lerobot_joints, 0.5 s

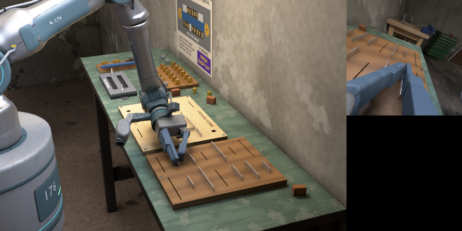R joints -50 65 102 -60 76 -15, 451 171 18, 37 -87 -33, -91 -42 6, 1. Torso joints 268. Base. Camera 586 -912 651, -12 90 -42, 99 11 -3
{"j1.pos": -49.6, "j2.pos": 65.2, "j3.pos": 102.3, "j4.pos": -60.4, "j5.pos": 76.3, "j6.pos": -15.2, "grip.pos": 1, "t1.pos": 268.1, "forward.pos": 0.0, "left.pos": 0.0, "turn_left.pos": 0.0}

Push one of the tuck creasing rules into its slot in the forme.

{"j1.pos": -50.9, "j2.pos": 60.7, "j3.pos": 104.7, "j4.pos": -59.0, "j5.pos": 77.5, "j6.pos": -16.9, "grip.pos": 0, "t1.pos": 268.1, "forward.pos": 0.0, "left.pos": 0.0, "turn_left.pos": 0.0}
